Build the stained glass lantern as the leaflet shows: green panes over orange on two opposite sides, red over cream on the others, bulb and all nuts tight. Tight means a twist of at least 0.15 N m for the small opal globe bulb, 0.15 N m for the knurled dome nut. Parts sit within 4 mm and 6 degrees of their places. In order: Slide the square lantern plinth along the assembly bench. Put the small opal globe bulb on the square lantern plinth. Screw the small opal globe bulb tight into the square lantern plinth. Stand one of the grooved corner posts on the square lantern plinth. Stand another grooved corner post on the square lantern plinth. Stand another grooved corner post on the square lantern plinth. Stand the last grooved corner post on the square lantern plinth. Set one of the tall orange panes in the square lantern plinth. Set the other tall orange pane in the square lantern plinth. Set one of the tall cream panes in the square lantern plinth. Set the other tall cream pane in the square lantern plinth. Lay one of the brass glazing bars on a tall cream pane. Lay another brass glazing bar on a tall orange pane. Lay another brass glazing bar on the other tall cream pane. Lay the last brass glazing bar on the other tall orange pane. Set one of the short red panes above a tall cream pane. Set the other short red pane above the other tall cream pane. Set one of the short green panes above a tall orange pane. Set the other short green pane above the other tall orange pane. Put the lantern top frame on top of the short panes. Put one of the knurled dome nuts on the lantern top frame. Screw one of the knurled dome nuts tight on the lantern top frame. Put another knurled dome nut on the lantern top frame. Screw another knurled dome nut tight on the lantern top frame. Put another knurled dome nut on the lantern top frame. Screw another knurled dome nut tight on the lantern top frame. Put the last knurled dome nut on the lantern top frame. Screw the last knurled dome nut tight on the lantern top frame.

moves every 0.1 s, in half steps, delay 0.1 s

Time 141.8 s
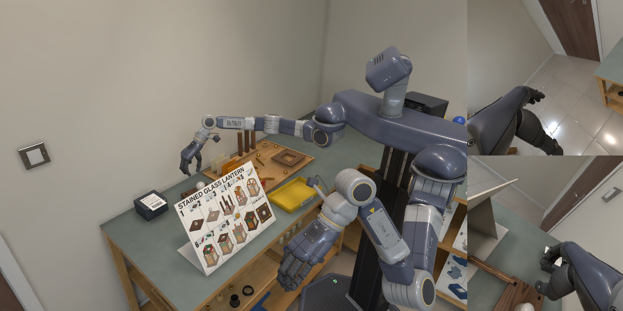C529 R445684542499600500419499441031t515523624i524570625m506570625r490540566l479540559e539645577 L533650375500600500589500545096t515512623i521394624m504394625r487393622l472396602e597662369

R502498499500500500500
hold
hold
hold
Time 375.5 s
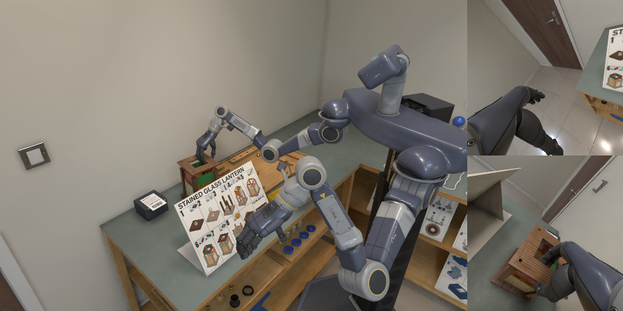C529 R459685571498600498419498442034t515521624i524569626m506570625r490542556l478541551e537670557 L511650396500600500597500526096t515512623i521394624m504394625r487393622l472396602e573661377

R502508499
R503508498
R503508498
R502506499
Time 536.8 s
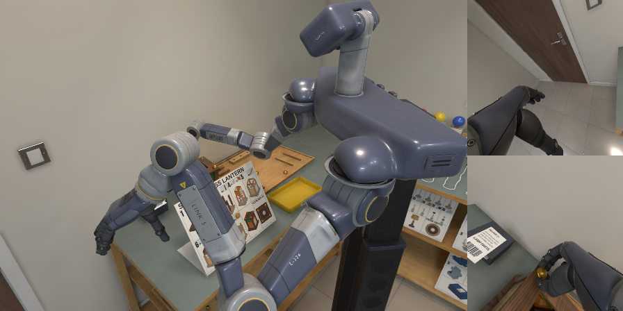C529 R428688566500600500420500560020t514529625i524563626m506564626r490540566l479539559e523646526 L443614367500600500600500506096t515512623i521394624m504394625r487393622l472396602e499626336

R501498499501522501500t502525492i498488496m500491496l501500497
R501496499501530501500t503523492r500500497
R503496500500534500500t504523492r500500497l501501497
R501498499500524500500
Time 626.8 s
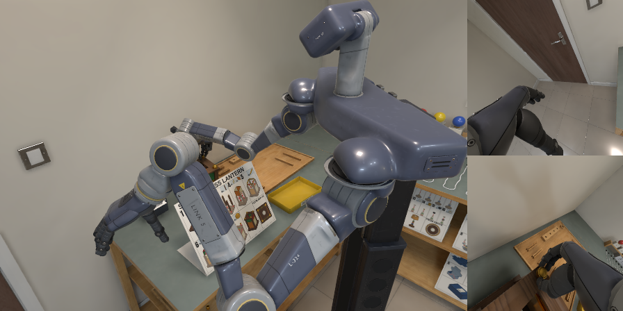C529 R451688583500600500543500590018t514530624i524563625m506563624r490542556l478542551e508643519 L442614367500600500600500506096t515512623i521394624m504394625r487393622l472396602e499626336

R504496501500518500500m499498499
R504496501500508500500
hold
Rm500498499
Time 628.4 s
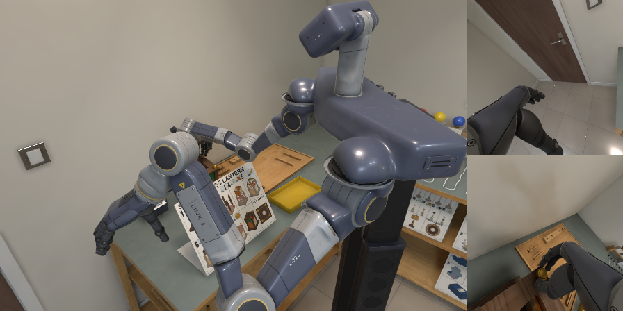C529 R451687583500600500538500593023t515527624i524565625m506564624r490543556l478542551e511645518 L442614367500600500600500506096t515512623i521394624m504394625r487393622l472396602e499626336

R503500497497408500500
R503498497500408500500t500501499
R501498499500410500500e550514509
R501500499500412500500
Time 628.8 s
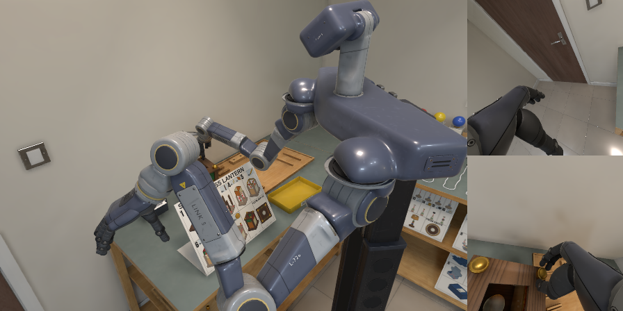C529 R451687583501600500466501594024t515527624i524566625m506565624r490543556l478542551e525654517 L443614367500600500600500506096t515512623i521394624m504394625r487393622l472396602e499626336

R503500500499414501500
R503498500499418501500
R501496499499420501500t500499500r500499501l500499501
R501498499499420501500
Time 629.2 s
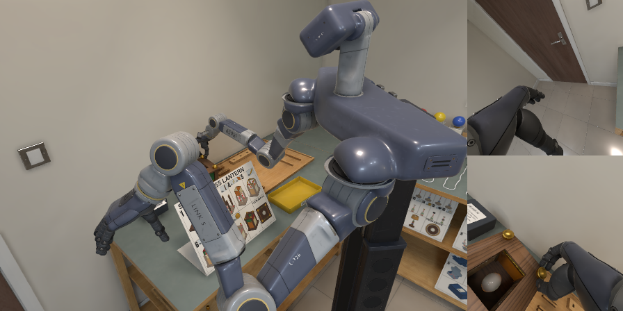C529 R451688583501600500416501554024t515527624i524566625m506566624r490543556l478542551e531653522 L443614367500600500600500506096t515512623i521394624m504394625r487393622l472396602e499626336

R503498500499424501500
R503498497499436501500t500499501i500501500m500502501r500499504l500500501
R503496497499448501500t500503501i500497501m501499502r500498509l501498508
R501496496499464501500m501497501
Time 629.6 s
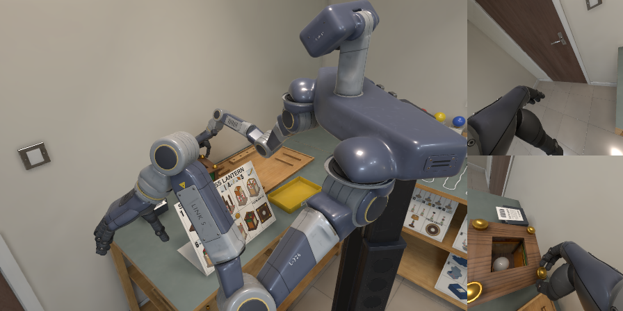C529 R451688584501600501400501507025t515526624i524566625m506566624r490542557l478541552e529645530 L443614367500600500600500506096t515512623i521394624m504394625r487393622l472396602e499626336

R501496496499482501500t500506500i500496500m500496500
R503498497t501505499m500498499
R504498498500504500500t501508498i499496499m500498499r500501499l500500498
R503498500500516500500t501510497i499495498m500497498r500500497l501500497
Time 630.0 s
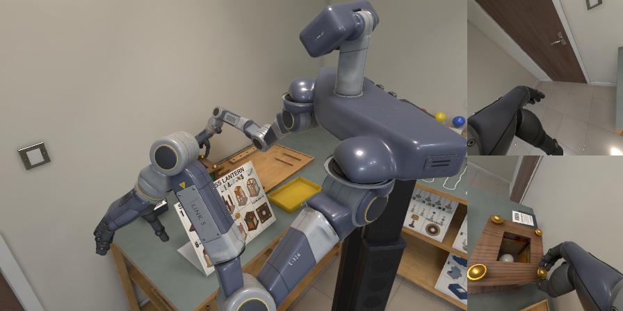C529 R451688583500600500401500485020t515529625i524564626m506563625r490540566l479539559e526641533 L443614367500600500600500506096t515512623i521394624m504394625r487393622l472396602e499626336

R501498499500526500500
R501498499500542500500t501510498i499493498m500495499r500500497l501501497
R501496499500558500500r500500497e522538471
R501496499503566500500t502510497l500500498
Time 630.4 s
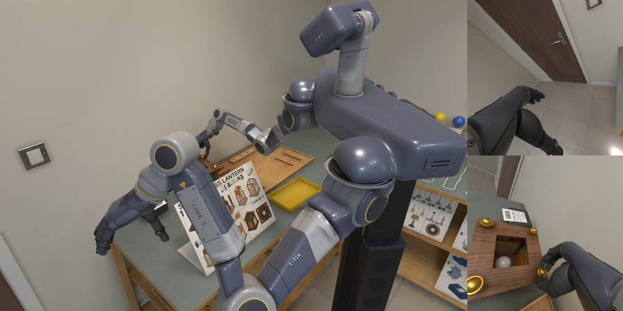C529 R451688583500600500400500505018t514530624i524564625m506563624r490540562l479539556e529646529 L443614367500600500600500506096t515512623i521394624m504394625r487393622l472396602e499626336

R501498499503568500500t502512497r500500497l500500498
R501498499500570500500t502511497l500500498
R501498499500572500500r500501497l500501498
R501498499500576500500l500501498
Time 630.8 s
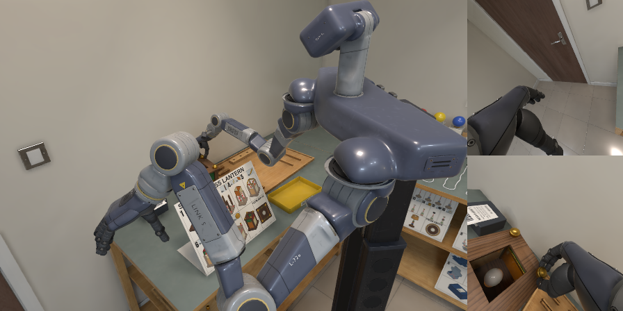C529 R451688583501600500412500548018t514530624i524563625m507562625r490540559l479540554e531653522 L443614367500600500600500506096t515512623i521394624m504394625r487393622l472396602e499626336

R501498499500576500500
R503498500500578500500r499501499l500501499
R501498501500582500500
R501498501500584500500e448472506
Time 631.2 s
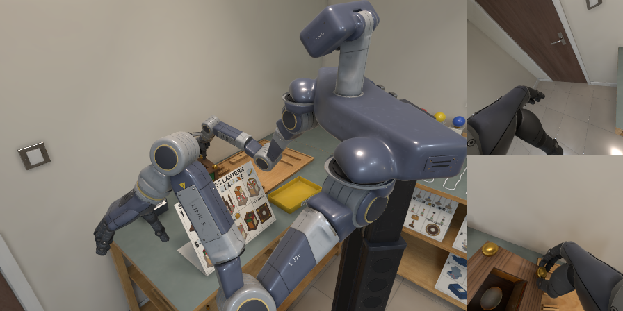C529 R451688583500600500458500591018t514530624i524563625m507562625r490541557l478541551e526655517 L443614367500600500600500506096t515512623i521394624m504394625r487393622l472396602e499626336

R503498500500584500500i499495499m499498499r500501499
R501498501500582497500
R501498501500576497500
R503498500500562500500t504511497m500498499r500501499
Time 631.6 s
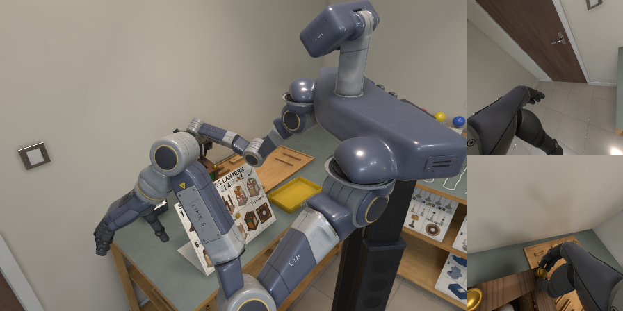C529 R451688583500600500520500598018t513529624i524562626m506562625r490542556l478541551e514648518 L443614367500600500600500506096t515512623i521394624m504394625r487393622l472396602e499626336

R504496501500546500500
R504496501499530499500
R503498500499518499500
hold
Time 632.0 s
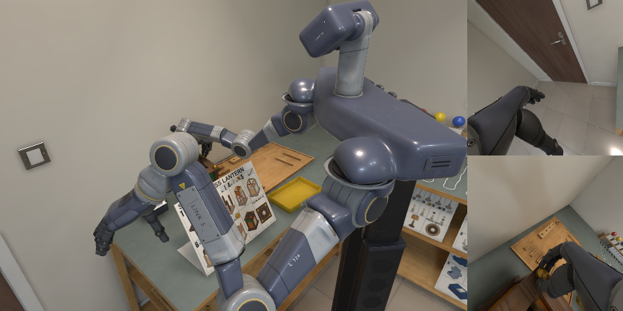C529 R451688583500600500553500585018t514529624i524562626m506562625r490543556l478541551e505639519 L443614367500600500600500506096t515512623i521394624m504394625r487393622l472396602e499626336

Rt504513497
Rm500497499
Ri499495498
R503498500500500500500
hold
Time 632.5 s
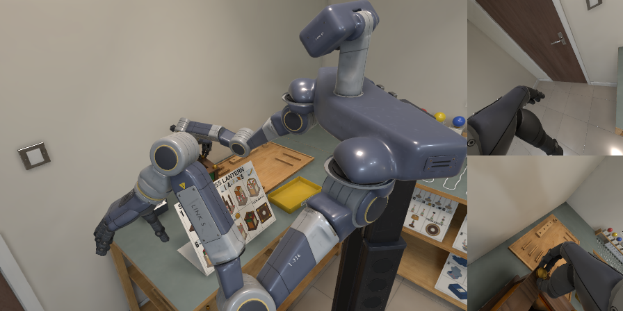C529 R451688583500600500556500583018t514529624i524562625m506562625r490543556l478541551e504638519 L443614367500600500600500506096t515512623i521394624m504394625r487393622l472396602e499626336

hold
hold
R503498500497496500500t504511497i499496499m500498499
R504498501497492500500t502505499i500498500m500499500
R504498501497480500500t500499500i500501500m500501500
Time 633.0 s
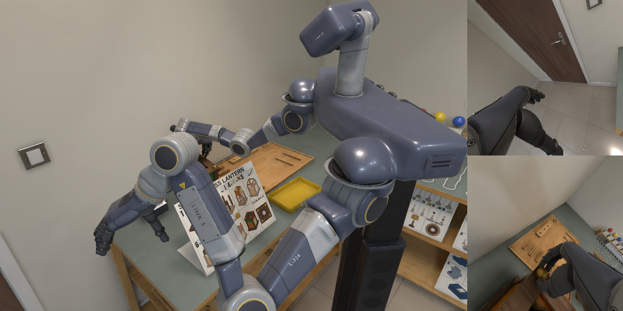C529 R451688583500600500555500583018t514529624i524562625m506562625r490543556l478541551e504638519 L443614367500600500600500506096t515512623i521394624m504394625r487393622l472396602e499626336

R504498501499466499500t500498500i500502500m500502500
R503498500500444500500t500498500i500504500m500504500
R503500500500426500500t500498500i500504500m500504500
R504500498499414499500t500498500
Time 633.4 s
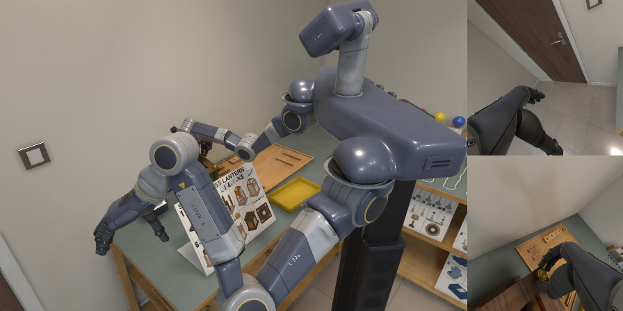C529 R451687584500600500531500595023t514526625i524564625m506564625r490543556l478541551e511645518 L442614367500600500600500506096t515512623i521394624m504394625r487393622l472396602e499626336

R503498497500408500500
R501498496499410501500
R503500497499412501500t500501500i500501500m500501500r500499502l500499501e548514510
R501500499499412501500r500498504l500499503
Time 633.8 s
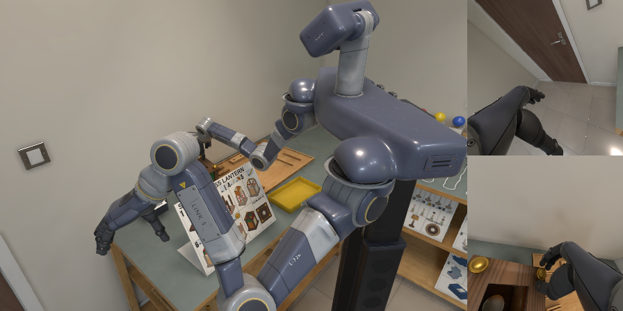C529 R451687584501600500466501594028t514524625i524567625m506567625r490543556l478541551e524654517 L443614367500600500600500506096t515512623i521394624m504394625r487393622l472396602e499626336

R501500499499416501500t501501500m500501500
R501498499499418501500r500499506l501499505
R501498499499418501500
R503498497499422501500r500500504l500500503
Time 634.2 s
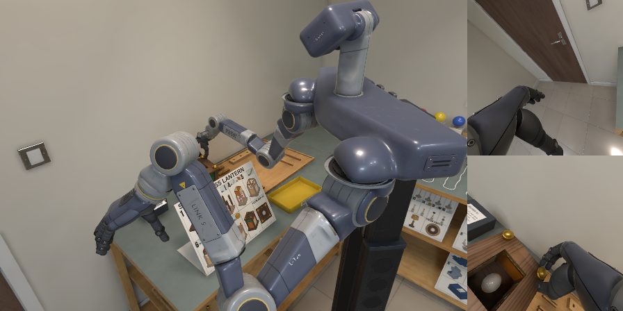C529 R451688583501600500416501554028t515525625i524568625m506568625r490541560l478540555e531653521 L443614367500600500600500506096t515512623i521394624m504394625r487393622l472396602e499626336

R504498498499426501500r500500502l500500502
R501496499499436501500r500500502l500500502
R501496499499448501500t500506500i500496500m501497501r500500502l501499502
R503496497500464500500i500495500m501496501
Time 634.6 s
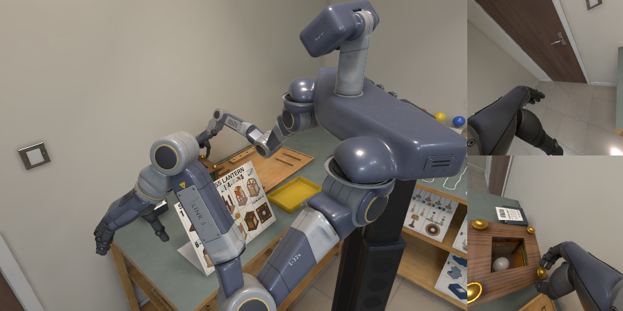C529 R451688584501600500400501502028t515525625i524568625m506568625r490541565l478540558e528645530 L443614367500600500600500506096t515512623i521394624m504394625r487393622l472396602e499626336

R503496497500480500500t500506500i500495500m500495500
R503498497500494500500t500503499i500499500m500499499
R503498497500504500500t501508498i499497499m500498499r500500498l500500498
R503498497500516500500t501511496i499495498m500497498r500500497
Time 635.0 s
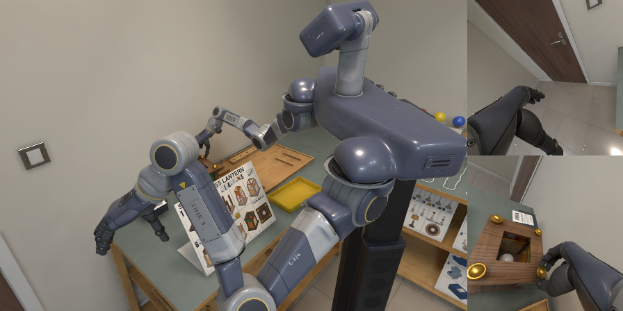C529 R451688584501600500401501485020t515529625i524565626m506563625r490541566l479539560e526641533 L443614367500600500600500506096t515512623i521394624m504394625r487393622l472396602e499626336

R503498497500528500500l501500497
R501498499500542500500t502512497i499493498m500495498r500500497l501501497
R501496499501556501500t502508498i499495499m500497499r500500497
R501496499501566501500l500500498
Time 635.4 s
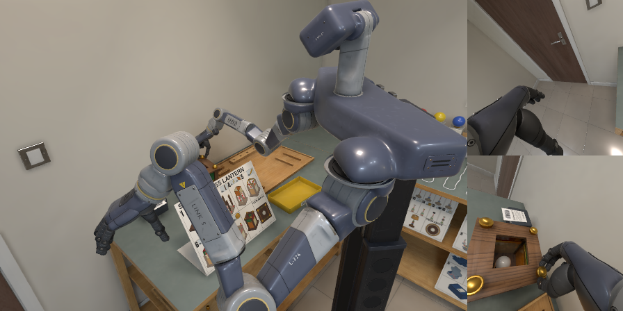C529 R451688584501600500400501505018t514531624i524564625m506563624r490541563l479539556e529646529 L443614367500600500600500506096t515512623i521394624m504394625r487393622l472396602e499626336

R501498499500570500500r500500497l500500498e511530469
R500498497500572500500t502510498i499494499l500500498
R501498499500572500500t503511497i499494498m499497499r500501497l500501498
R501498499500574500500t503512497l500501498
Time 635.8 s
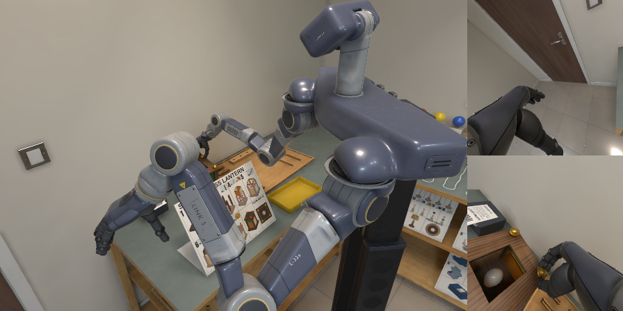C529 R451688583500600500416500554018t514530624i524564625m507562624r490540559l479540554e531653522 L443614367500600500600500506096t515512623i521394624m504394625r487393622l472396602e499626336

R500498500501576499500r500501498
R500496500501578499500l500501499
R500496500500580500500r499501499l500501499
R501498501500584500500
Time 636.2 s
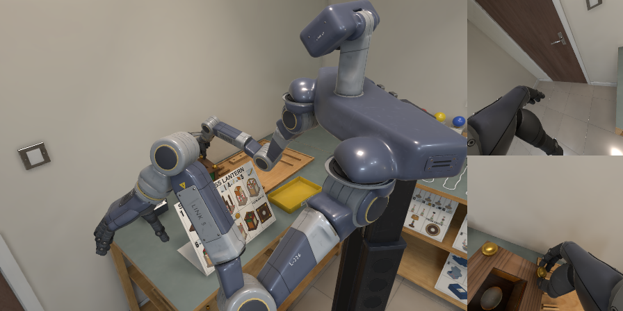C529 R451688583500600500459501591018t514530624i524564625m506562624r490541557l478541552e526655517 L443614367500600500600500506096t515512623i521394624m504394625r487393622l472396602e499626336

R501498501501586499500e439460511
R501496501501582499500
R503496503500576500500
R503496503499562499500
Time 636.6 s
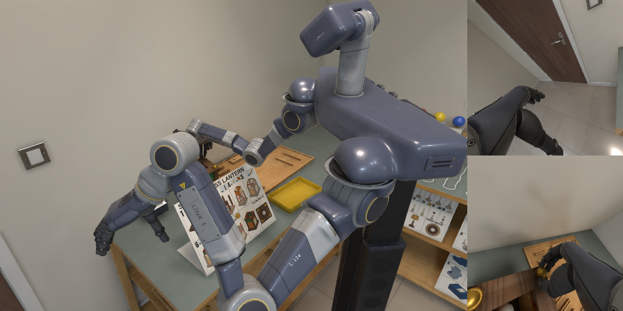C529 R451688583500600500520500598018t513530624i524563625m506562624r490542557l478542551e514648518 L443614367500600500600500506096t515512623i521394624m504394625r487393622l472396602e499626336

R503496503500546497500
R503496503500530500500t505513497i499495499r500501499
R503496503500518500500
hold
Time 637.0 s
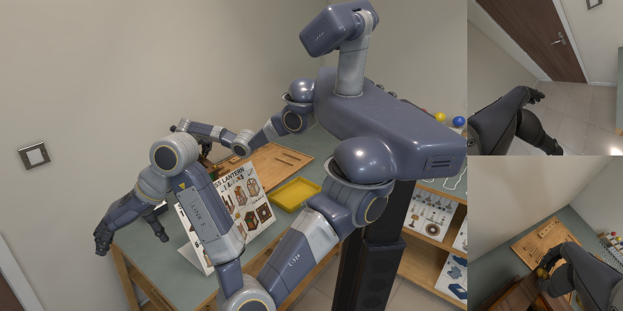C529 R451688583500600500552500585018t513530624i524563625m506562624r490542556l478542551e505639519 L442614367500600500600500506096t515512623i521394624m504394625r487393622l472396602e499626336

hold
hold
R503498500500500500500
Rt507513497
hold
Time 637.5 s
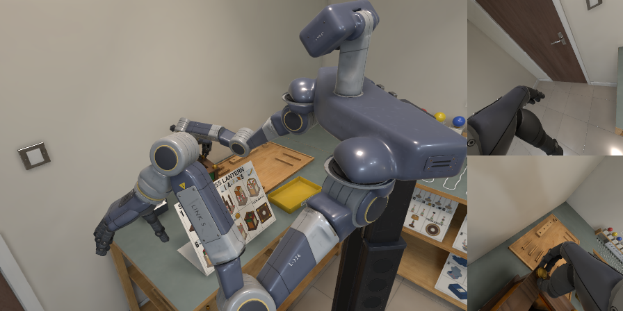C529 R451688583500600500557500583018t513530624i524563625m506562624r490543556l478542551e503638519 L443614367500600500600500506096t515512623i521394624m504394625r487393622l472396602e499626336

hold
R503498503499496499500t503508498i499497499m500499500
R504498504499490499500t500501500i500499500m500499500
R504498504497480500500t499499500i500501500m500501500
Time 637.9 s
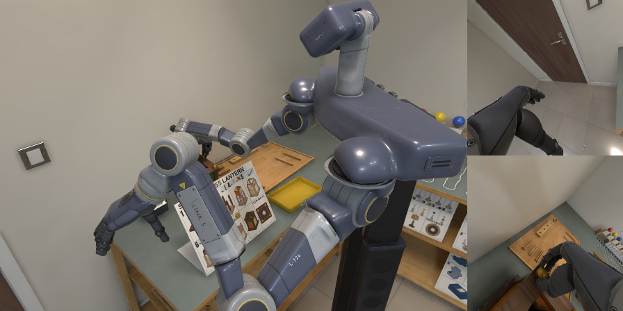C529 R451688583500600500556500583018t515529625i523563625m506562624r490543556l478542551e504638519 L443614367500600500600500506096t515512623i521394624m504394625r487393622l472396602e499626336

R504498501497466500500t499498500i500503500m500503500
R504500501500446500500t500498499i500505500m500505500
R504500498500426500500m500503500
R506498497500414500500t500499500i500502500
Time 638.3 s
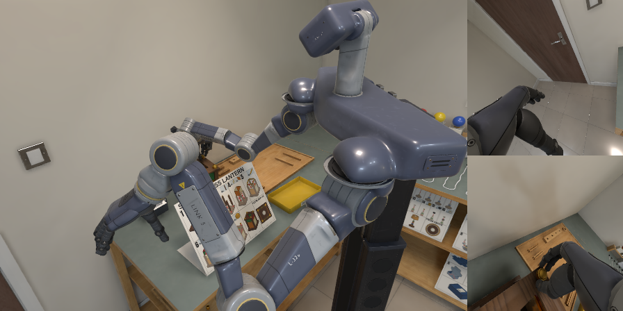C529 R451687584500600499538501592023t513526625i523565625m506564624r490543556l478542551e511645518 L442614367500600500600500506096t515512623i521394624m504394625r487393622l472396602e499626336

R503498497500410500500
R501498499500410500500
R501498499500410500500t501500500m500501500r500499504l500499503e548514510
R501500499499412501500m500502500
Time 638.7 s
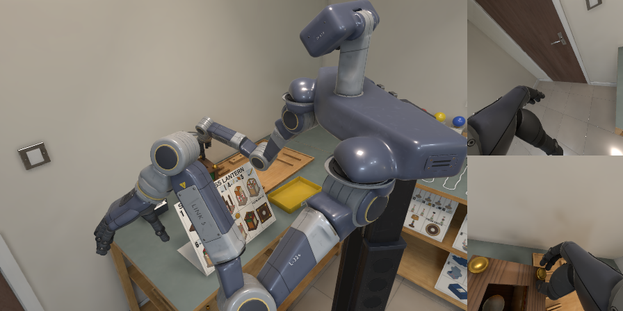C529 R451687584501600500466500594028t513524625i523568625m506566624r490543556l478542551e524654516 L443614367500600500600500506096t515512623i521394624m504394625r487393622l472396602e499626336

R501500499499416501500t501501500m501502501r500498507l501498506
R501498499499418501500
R504498498499418501500r500501503l500500503
R504498498499422501500r500500502l500500502
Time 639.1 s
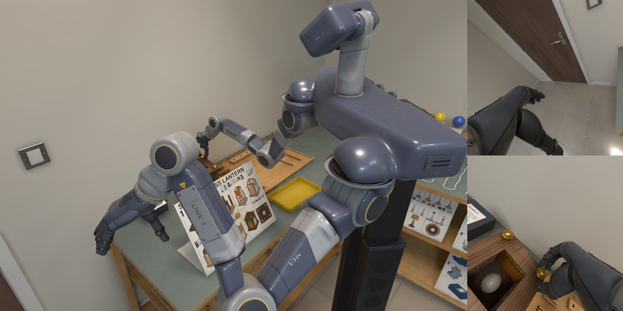C529 R451688584501600500416501554028t514525625i523568625m506568625r490541563l479539557e531653521 L443614367500600500600500506096t515512623i521394624m504394625r487393622l472396602e499626336

R501498499499426501500r500500502l500500502
R501498499499436501500r500499502
R503496497500448500500t501506500i500496500m500495500
R501496496500464500500
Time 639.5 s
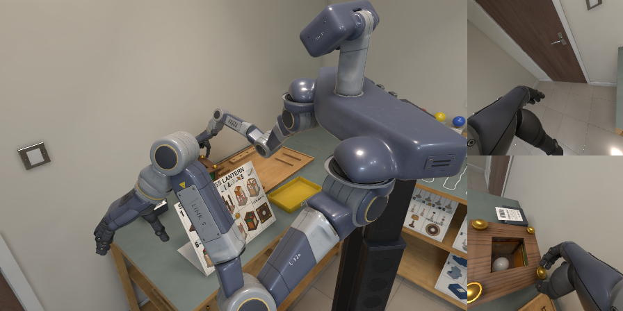C529 R451688584500600500400500502028t514525625i523568625m506568625r490541565l478539559e528645530 L443614367500600500600500506096t515512623i521394624m504394625r487393622l472396602e499626336

R501496496500480500500i500496500m500495500
R503498497500494500500t500503499i500499500m500499499
R504498498500504500500t500507498i500498499m500498499r500500499l501500499
R504498498500516500500t501511496i499496498m500497498r500500497l501500497
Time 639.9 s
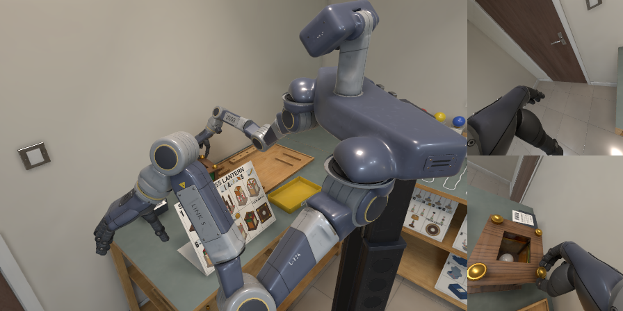C529 R451687584500600501401500485020t515529625i524565626m506563625r490540566l478539559e526641533 L443614367500600500600500506096t515512623i521394624m504394625r487393622l472396602e499626336

R501498499500528500500i499495498m500496498
R501498499500542500500t501511497i499493498m499495498r500500497
R501496499500556500500t502509498i499494499m500497499r500500497l501500498
R501496499500566500500t502507499i500496500m500498500l501501498
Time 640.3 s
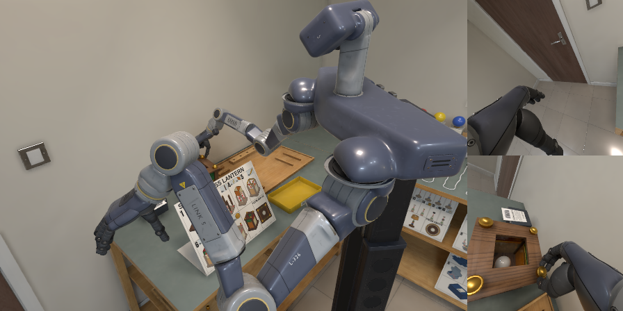C529 R451688584501600500400501505018t514531624i524565625m506562624r490540563l479539556e529646529 L443614367500600500600500506096t515512623i521394624m504394625r487393622l472396602e499626336

R501496499501570501500r500500497l500501498e512532467
R501498499501572501500t502508498i499495499l500500498
R501498499500572500500t502510497m500497499r500501497l500500498
R501498499500574500500t502511497i499495498l500501498
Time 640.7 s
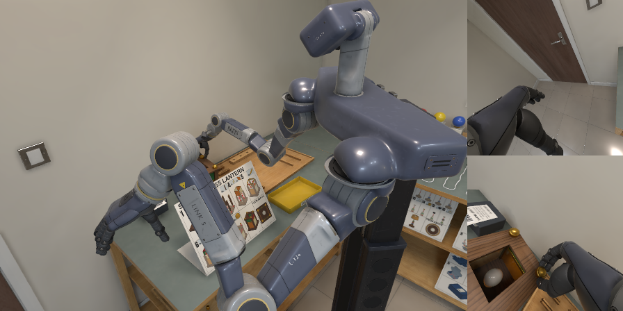C529 R451688584500600500416500554018t514530624i524564626m506562625r490540559l479540554e531653522 L443614367500600500600500506096t515512623i521394624m504394625r487393622l472396602e499626336

R500498500501576499500t502512497i499494498r500501498
R500498500501578499500r500501498l500501499
R501498501500582500500t503512497i499495499l500501499
R501498501500584500500r500501499e446472507
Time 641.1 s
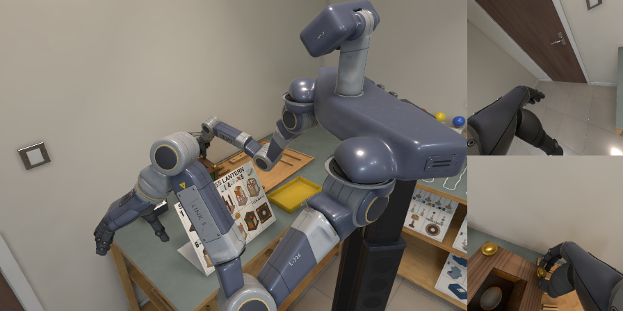C529 R451688583500600500459500591018t514530624i524564625m507562625r490542557l478541552e526655517 L443614367500600500600500506096t515512623i521394624m504394625r487393622l472396602e499626336

R501498501500584497500
R500498503500582497500
R500498503500576500500
R503498503500562500500t505513497r499501500
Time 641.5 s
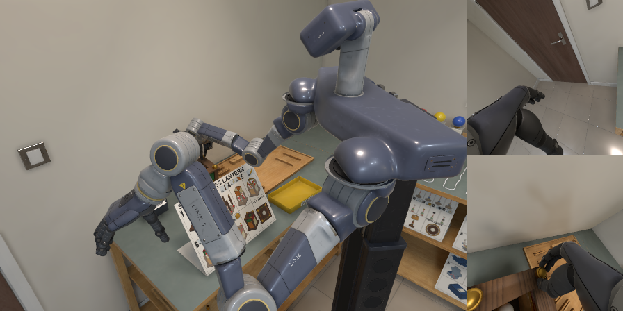C529 R451688583500600499520501598018t513529624i524563625m506561625r490542556l478542551e514648518 L443614367500600500600500506096t515512623i521394624m504394625r487393622l472396602e499626336

R503496503501546499500
R503496503500530497500t507512497i499497499
R503498503499516499500
R503498503500508500500m500499500
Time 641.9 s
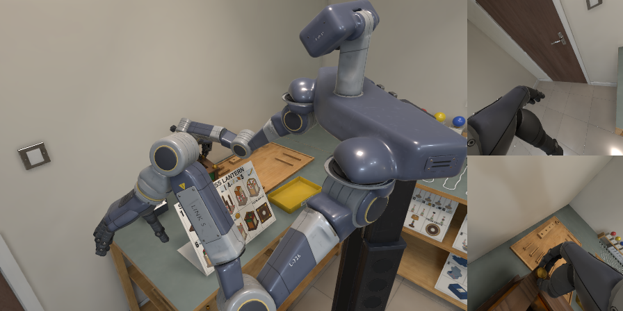C529 R451688583500600500554500584018t513529625i523563625m506561625r490543556l478542551e504639519 L443614367500600500600500506096t515512623i521394624m504394625r487393622l472396602e499626336

hold
hold
hold
R503500500
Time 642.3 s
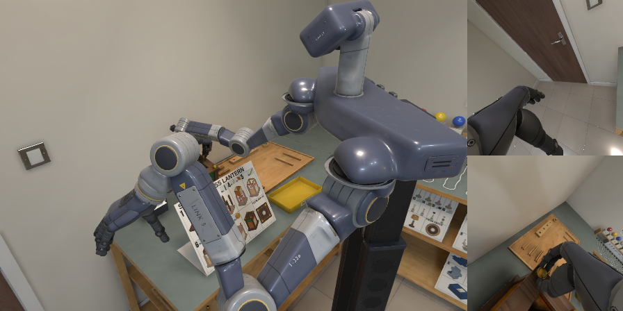C529 R451688583500600500557500582018t514529625i523563625m506562625r490543556l478542551e503637519 L443614367500600500600500506096t515512623i521394624m504394625r487393622l472396602e499626336

hold
hold
hold
R503498503500496500500t503507498i500497499
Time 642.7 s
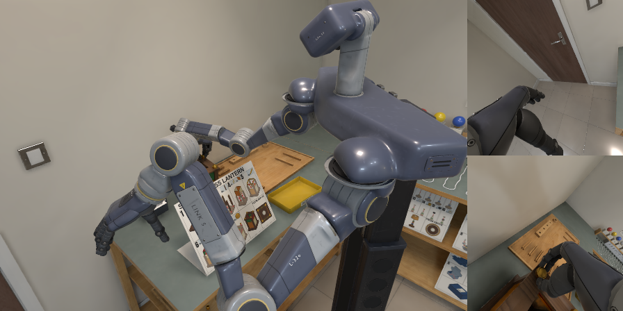C529 R451688583500600500557500582018t514530624i523564625m506562625r490543556l478542551e503638519 L443614367500600500600500506096t515512623i521394624m504394625r487393622l472396602e499626336

R503498506497490500500t500501500i500499500m500499500
R503498506497480500500t500499500i500501500m500501500
R503498503500466500500t500498500i500503500m500503500
R504500501500446500500t501498500i500505500m500504500
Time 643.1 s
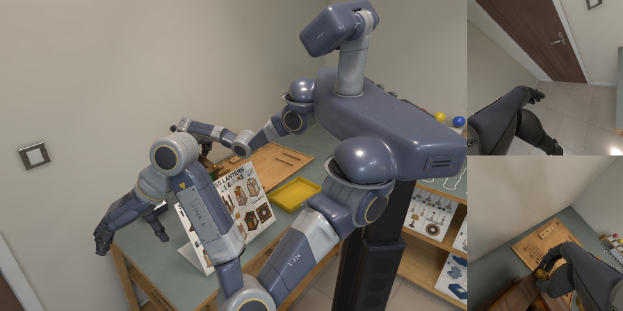C529 R451687584500600500547500588022t513526625i523564625m506562625r490543556l478542551e505640519 L442614367500600500600500506096t515512623i521394624m504394625r487393622l472396602e499626336

R504500498499426499500i500503500m500504500
R506498497499414499500
R504498498500408500500t500500499
R501500499500408500500
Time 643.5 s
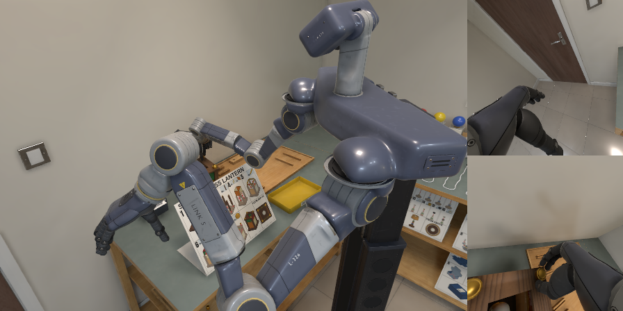C529 R451687584501600499491501600027t514525625i523567625m506566625r490543556l478542551e518651517 L443614367500600500600500506096t515512623i521394624m504394625r487393622l472396602e499626336

R501500499499412501500m500501500r500498503l501498502e547514509
R501498499499414501500m500502500r501497504l500499503
R503498497499416501500t501501500i500501500r500498506l501498505
R501498499499416501500r500500504l500499504
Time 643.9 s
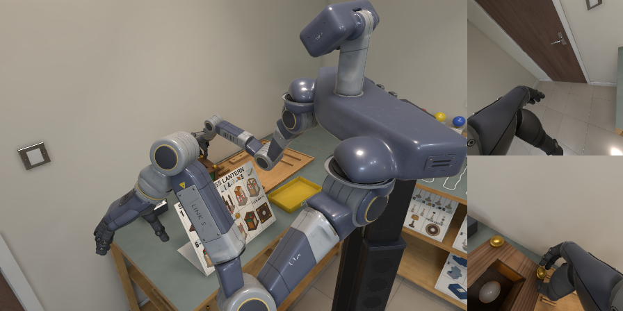C529 R451688584501600500437501578028t514524624i523567625m506567625r490541559l478541553e528655518 L443614367500600500600500506096t515512623i521394624m504394625r487393622l472396602e499626336

R501498499499418501500r500500503
R501498499499422501500r500500502l500500502
R501498499499426501500r500500502
R504498498499436501500r500500502l500500502
